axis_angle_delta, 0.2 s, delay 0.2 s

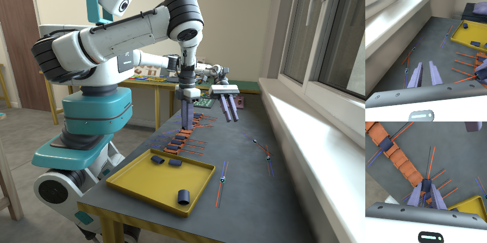R 373 49 73, 3 2 -100, 47 -88 0, 30. L 567 64 106, 19 -72 -67, -96 -27 1, 23. Base. Camera 349 -743 378, 1 94 -34, 100 1 3

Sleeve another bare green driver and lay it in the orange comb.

right position: -1.3 4.4 -1.3; rotation: 0.00 0.05 -1.00 34.5; gripper: 2.7
left position: 9.2 1.1 -2.9; rotation: -0.41 -0.28 0.87 4.0
base: 0.0 0.0 0.0
